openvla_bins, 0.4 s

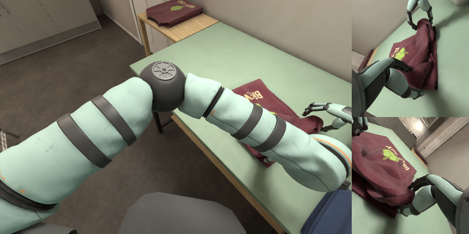R 468 14 478, -5 37 93, -44 -84 32, 49, tips 12 8 105, 18 70 106, 3 70 105. L 277 101 430, 2 57 82, -31 79 -53, 49, tips 13 -8 105, 18 -70 105, 3 -70 105. Base. Camera 477, -4 -53 -85

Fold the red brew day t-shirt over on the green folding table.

128 128 127 125 130 127 154 128 128 128 128 128 128 128 128 128 128 128 126 128 128 128 154 128 128 128 128 128 128 128 128 128 128 128 128
